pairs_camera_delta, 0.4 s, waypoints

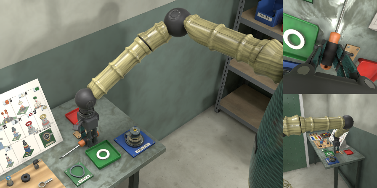R -231 197 1578, -3 76 65, -66 -50 56, 31. Camera 1201, 4 -76 -64

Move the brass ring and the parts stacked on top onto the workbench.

position x=+0 y=+4 z=+5 rotation rx=+0.0 ry=+0.1 rz=+0.0 grip=+20
